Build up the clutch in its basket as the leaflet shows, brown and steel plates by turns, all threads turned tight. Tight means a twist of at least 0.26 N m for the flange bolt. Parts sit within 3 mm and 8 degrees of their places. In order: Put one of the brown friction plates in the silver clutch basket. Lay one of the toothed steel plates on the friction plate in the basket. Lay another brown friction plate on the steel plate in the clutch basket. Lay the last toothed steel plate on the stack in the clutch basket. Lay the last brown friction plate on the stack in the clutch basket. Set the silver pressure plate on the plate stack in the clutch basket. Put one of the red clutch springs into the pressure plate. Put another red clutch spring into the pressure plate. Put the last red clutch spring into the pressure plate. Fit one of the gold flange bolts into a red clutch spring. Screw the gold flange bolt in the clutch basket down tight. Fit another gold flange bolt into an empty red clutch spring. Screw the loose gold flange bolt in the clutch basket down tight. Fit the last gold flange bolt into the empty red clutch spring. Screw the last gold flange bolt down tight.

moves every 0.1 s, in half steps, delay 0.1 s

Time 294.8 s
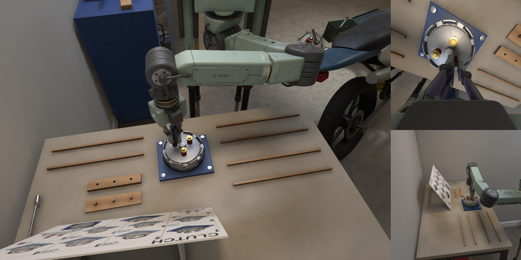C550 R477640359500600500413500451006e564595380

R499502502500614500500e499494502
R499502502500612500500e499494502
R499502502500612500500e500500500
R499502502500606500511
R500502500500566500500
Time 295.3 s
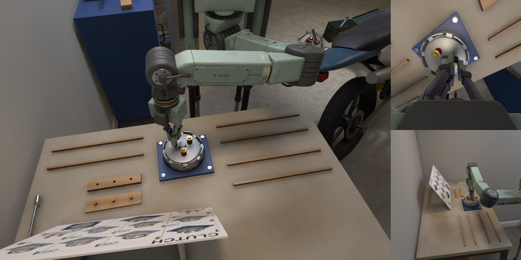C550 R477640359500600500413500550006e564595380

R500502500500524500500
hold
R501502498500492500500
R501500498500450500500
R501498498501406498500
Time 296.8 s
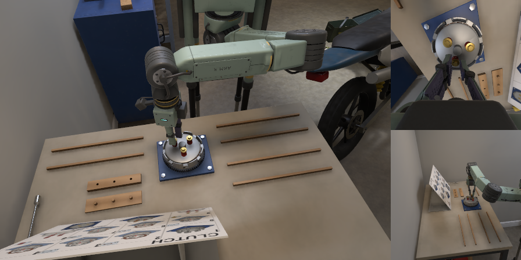C550 R477640359500600500493500400018e564586384

R502500501500380500500e502494504
R502500501500382500500e502502501
R502500501500380500500e501496503
R501500503500378500500e501504498
R501500503500380500500e501494503
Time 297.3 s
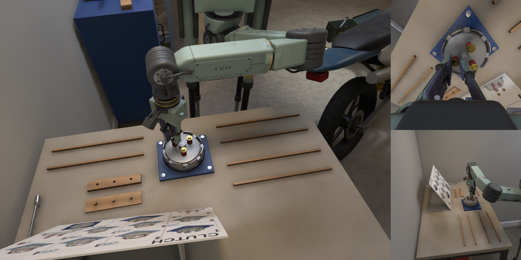C550 R478640359500600500591500459018e564586384

R499500502500380500500e500502500
R500500500500380500500e498502499
R500500500500380500500e499504497
R499500502500378500500e498500499
R499500502500378500500e498500499
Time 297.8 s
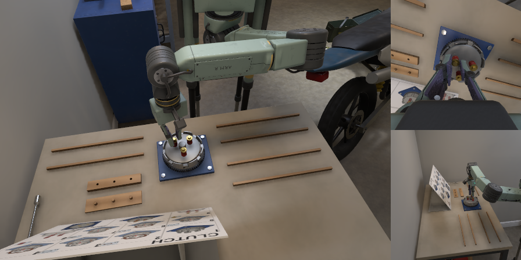C550 R478640359500600500584500554018e564586384

R497500501500380500500
R498500499500386500500
R500500500500428500500e495476511
R500500500500474500500
R500502500
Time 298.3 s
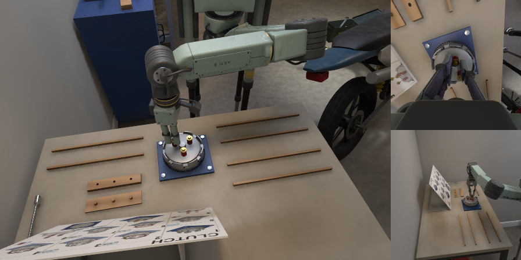C550 R477640359500600500513500599018e564581386

hold
hold
R502502501500490500500
R502504501500482500483
R500504500500486500500
hold
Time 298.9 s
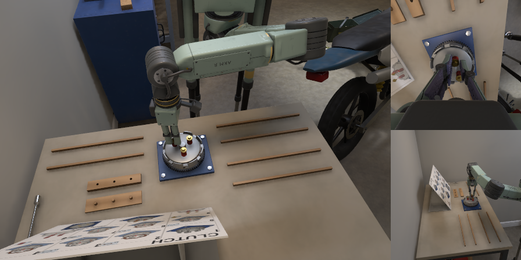C550 R477640359500600500506500600018e564581387

R501502503
hold
hold
hold
hold
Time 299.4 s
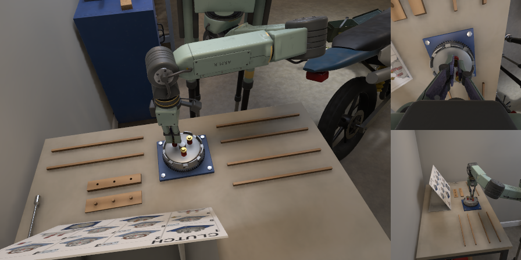C550 R477640359500600499504501600007e564580387

R501502503501508498500
R501502503501544498500
R502500501502584501500
R502500501502604501500
R502500501500608500500e502546479
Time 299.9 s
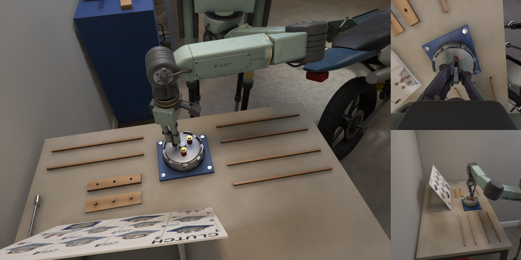C550 R477640359500600500533500594006e564583385

R502502501500608500500
R502502501500606500500
R502502501500606500500
R502502501501608498500
R502502501501608498500e498508496
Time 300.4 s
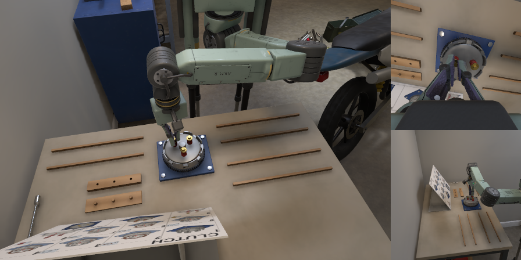C550 R478640359500600500597501525006e564594381

R502502501500608500500
R500502500500608500500e501494503
R500502500501610498500
R500502500501610498500e497502498
R500502500501606498500e499492502
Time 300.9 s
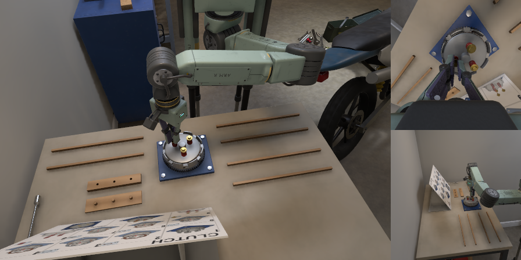C550 R477640359500600500568500427006e564596380

R500502500500608500500
R500502500500598500500e499508497
R502502501501562498500
R502502501501526498500
hold
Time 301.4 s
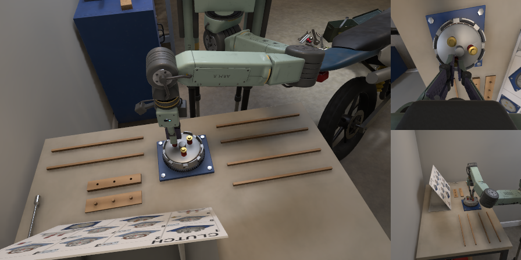C550 R477640359500600500499500400006e564596380

hold
R502506501500526500500
R500512500500552500500e502500501
R499518502501564498500e502490504
R499524502501564498500e502500501
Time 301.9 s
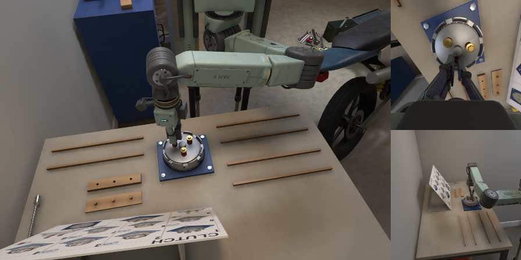C550 R477640359500600499478499402006e564596380

R502526501501554498500
R502528501503540499500
R502530501503520499500
hold
hold
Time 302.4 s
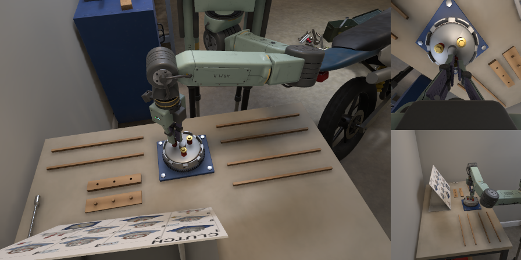C550 R477640359499600499441499420006e564596380

R502534501
R502536501501508498500
R500538500501544498500e501520496
R499538502504584498500e501508498
R499538502504604498500e502516497
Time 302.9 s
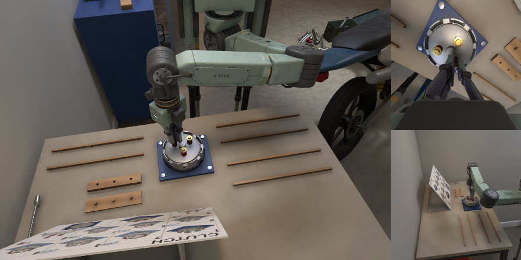C550 R477640359499600499425498434006e564597380

R501538503501608498500e503526495
R501538503501608498500e503510499
R501538503504602498500e504516498
R501538503504568498500e503524495
hold
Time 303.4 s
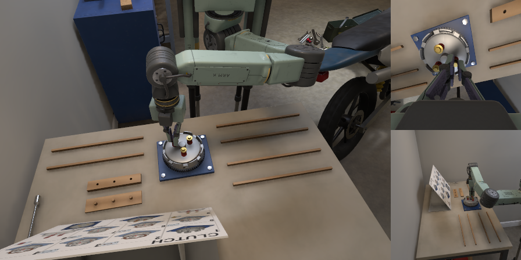C550 R477641359499600499402500519007e564596380

hold
hold
R500526500
R500514500
R499506502503502499500
R499500502
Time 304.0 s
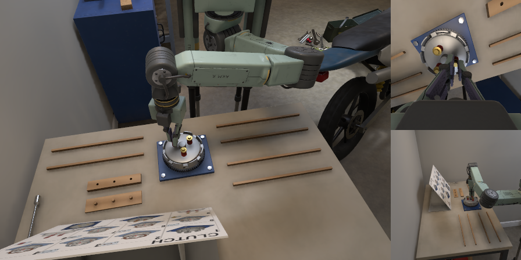C550 R477641359500600499403500525007e563597380

hold
R500500500500502500512
hold
R500500500
hold
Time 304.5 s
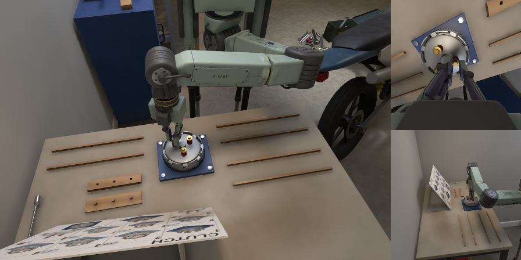C550 R477640359500600499403500526017e563597380

hold
R500498500
hold
hold
R500500500
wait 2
R500488500500480500500
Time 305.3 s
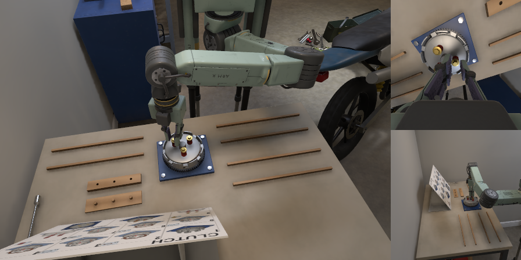C550 R477640359500600500403500526020e563597380

R501476498500456500500
R506476494500428500500
R508486491500410500500
R510494488502400501500
R509496487500400500500
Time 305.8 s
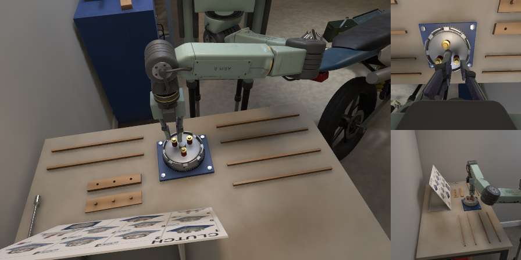C550 R478636358500600500402500478020e564590382

R510498488500400500500
R509500489500398500500e505486511
R509500489500400500500e506494506
R509500487500396500500e506502502
R510500488500396500500e506502502
